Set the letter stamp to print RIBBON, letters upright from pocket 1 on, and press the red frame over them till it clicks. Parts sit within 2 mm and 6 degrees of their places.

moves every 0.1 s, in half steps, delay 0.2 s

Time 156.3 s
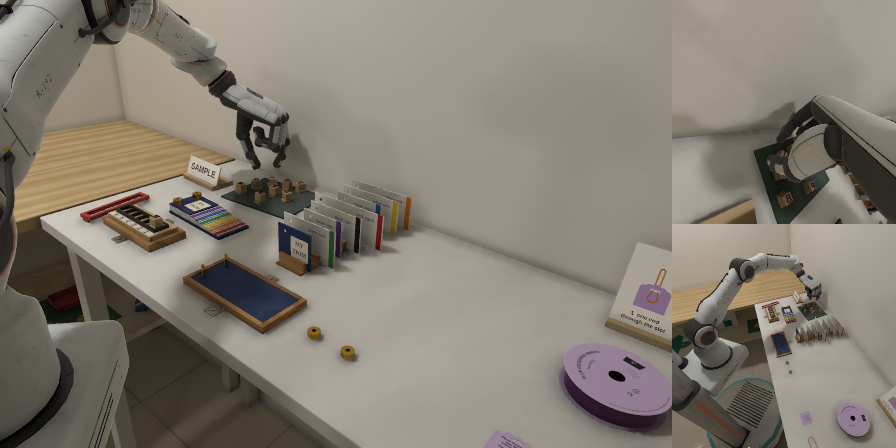C526 R463596525504600501599496514011t530542677i529591678m508557591r486553584l470553577e421507415

hold
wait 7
R501490493496500499500
R504484487490500499500
R506488479483498498500
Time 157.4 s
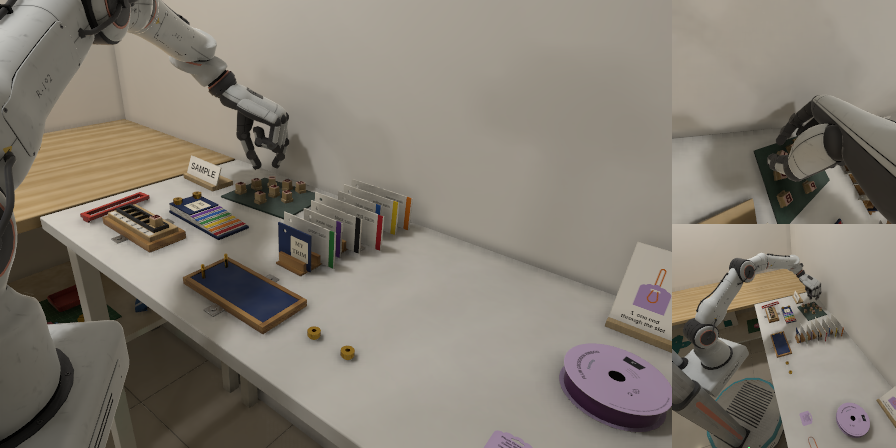C526 R463595525504600499599496514008t530544677i529588678m508557591r486553584l470553577e421508415

R510498474479498496500
R508506477483498498500
R507510484489498498500
R504506490
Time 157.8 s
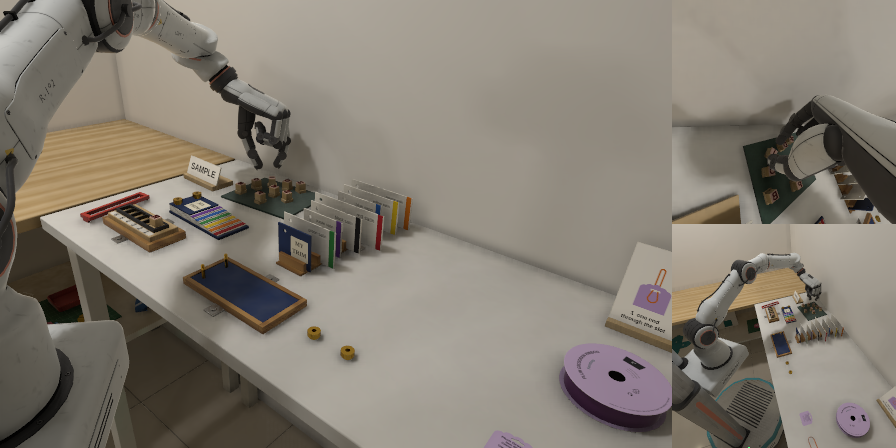C526 R464595520506599487599496516008t530544677i529588678m508557591r486553584l470553577e422511417

R501504493496500499500
hold
R500500497
hold
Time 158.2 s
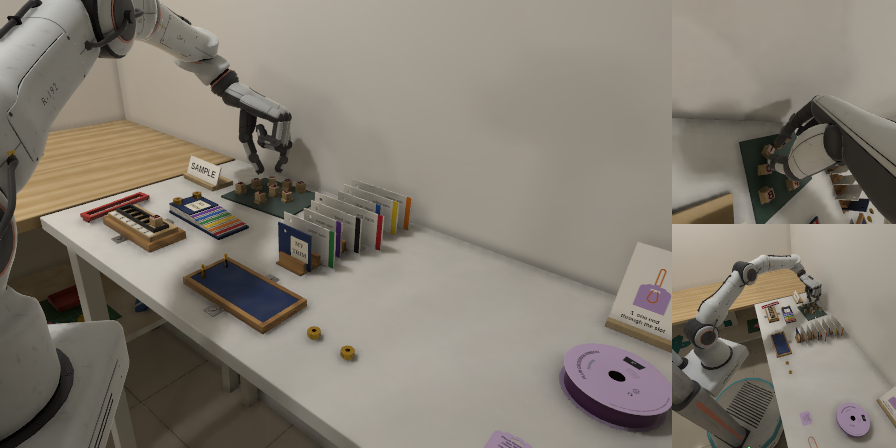C526 R465596518507598483598496517008t530544677i529588678m508557591r486553584l470553577e422512417

hold
R506512503
R510528507
R509530505
R503520500
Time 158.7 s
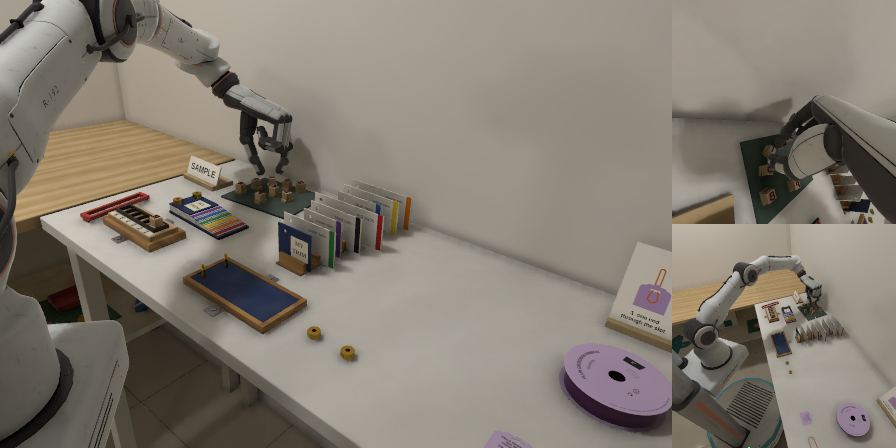C526 R466599519507598483598496517008t530544677i529588678m508557591r486553584l470553577e422515418

R500508497
hold
hold
hold
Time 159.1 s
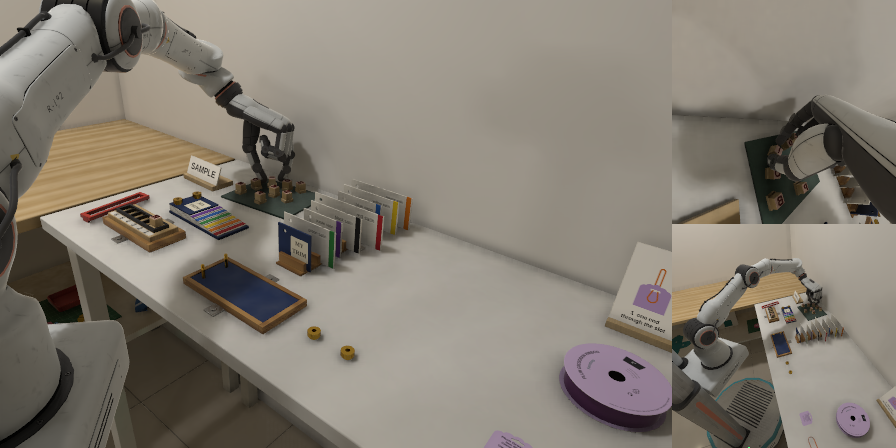C526 R467602520507598483598496517008t530544677i529588678m508557591r486553584l470553577e423516419

Rt499505500i501496500
hold
hold
Ri500496500
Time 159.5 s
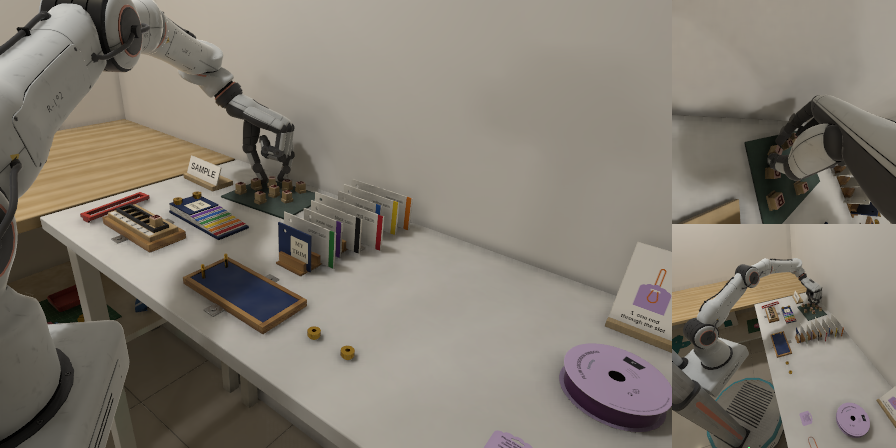C526 R467602520507598483598496517003t529547677i530585678m508557591r486553584l470553577e422516419

hold
Rt500501500i500496500
Rt501503499i500496500
Rt502504499
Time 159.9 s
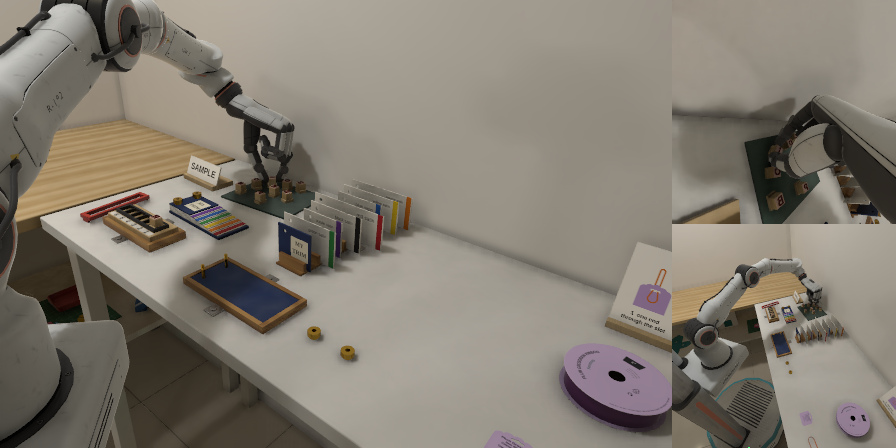C526 R467602520507598483598496517001t529548678i530583679m508557591r486553584l470553577e422516419

Rt502505498i499496500
Rt502506498
Ri499495499
Rt502505499
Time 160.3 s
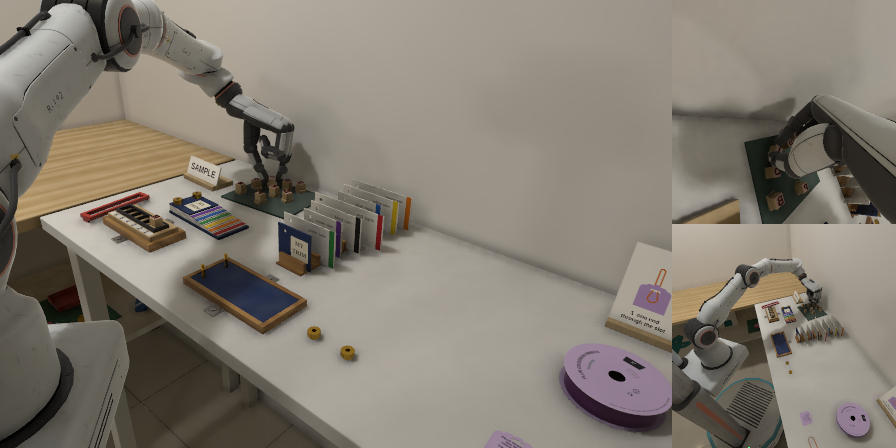C526 R467602520507598484598496517000t530549677i530583680m508557591r486553584l470553577e422516419

R500494497
R500474497
R498452496
R488448486507496498500
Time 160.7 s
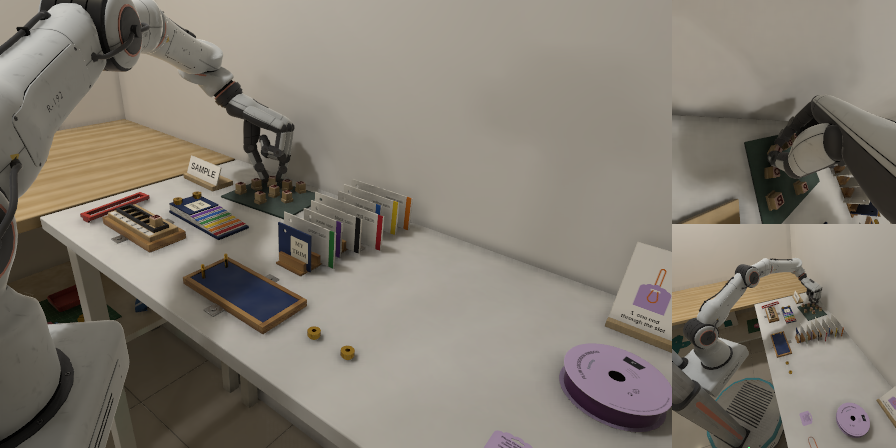C526 R467601520507598483598496517000t531549677i530583680m508557591r486553584l470553577e422516419

R479462472513490495500
R475468465514488494500
R475472465518486495500
R473476464524486495500
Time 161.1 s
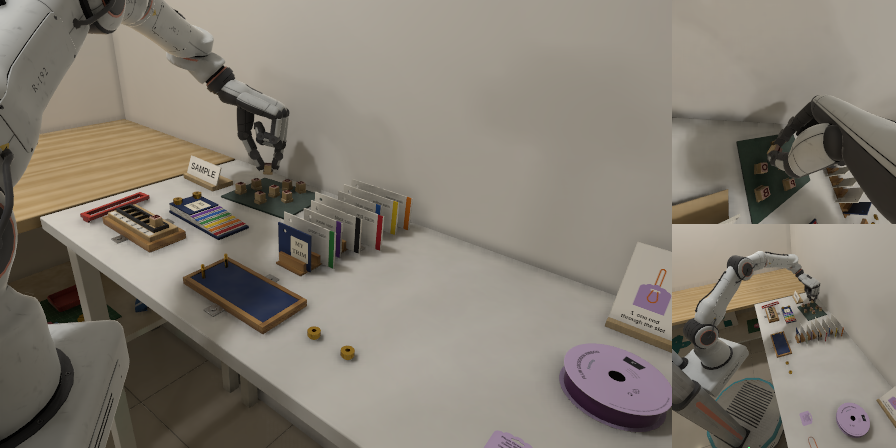C526 R463592515511599491597491522000t532549677i530583680m508557591r486553584l470553577e420499410

R473480458528484493500
R472482457530484495500
R470486456531482496500
R470488453531482496500
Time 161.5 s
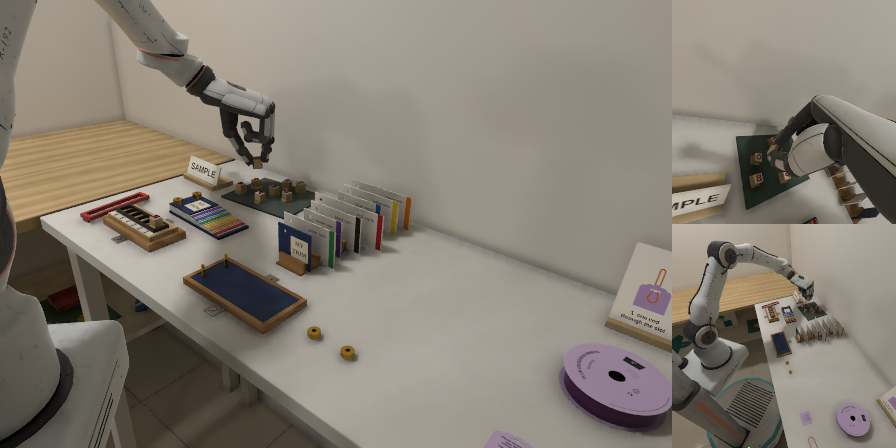C526 R459588510515598510594483530000t532549677i530583680m508557591r486553584l470553577e418485398

R470492450532482498500
R467494447531480499500
R459498442525478499500
R448498430520474497500
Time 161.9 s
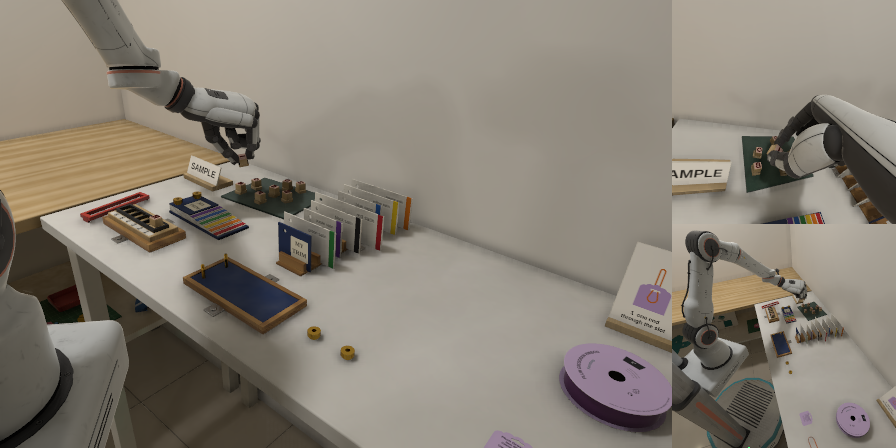C526 R451585500514591538587470539000t532549677i530583680m508557591r486553584l470553577e416471379

R442500424510472495500
R437500421496472493500
R440498430481478488500
R449496444471486484500
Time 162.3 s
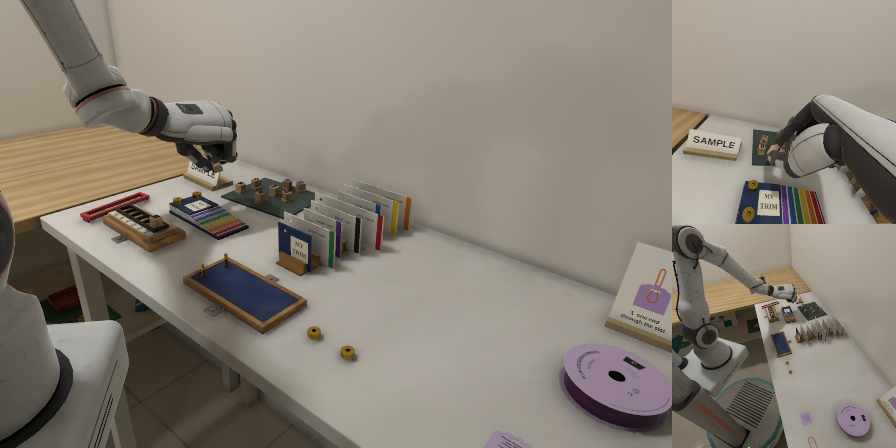C526 R438585485509588547576464553000t532549677i530583680m508557591r486553584l470553577e415465365

R456496456467492483500
R462498464468494481500
R465500467467496480500
R466500469465498478500
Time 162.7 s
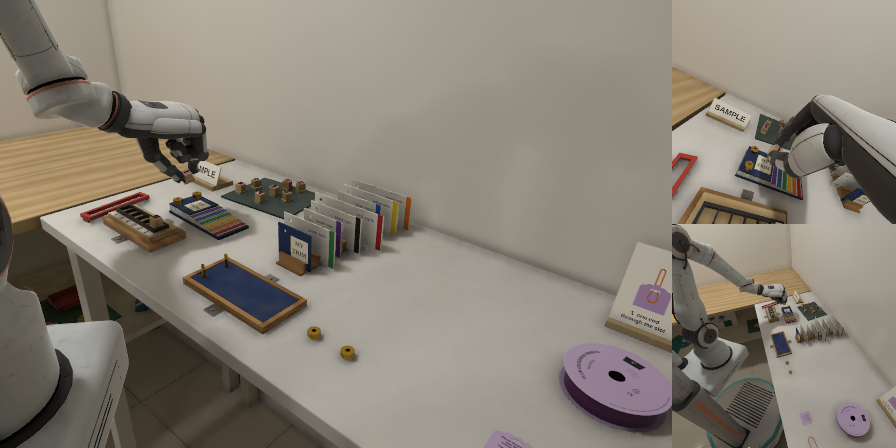C526 R429585473518594530567466566000t532549677i530583680m508557591r486553584l470553577e412463357

R465502467467498477500
R464504466470498477500
R461508460471496475500
R456512453475494474500
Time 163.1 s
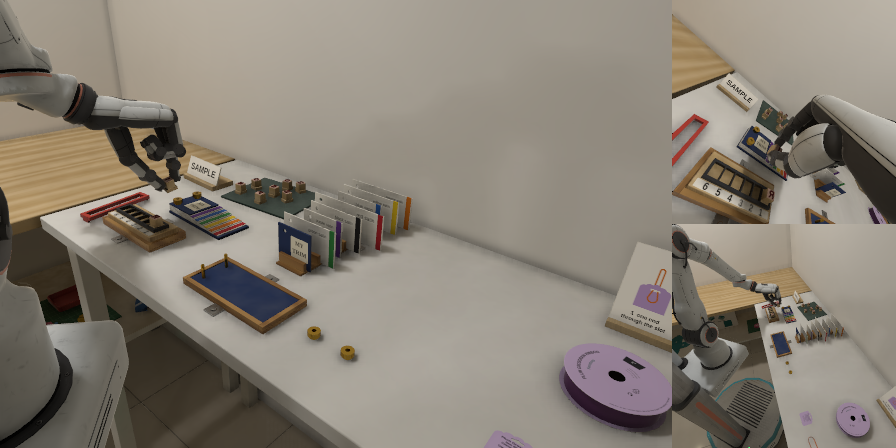C526 R422585465534594509560471575000t532549677i530583680m508557591r486553584l470553577e408464359

R463524460482494481500
R479538475490496490500
R495538487494498497500
R501520496
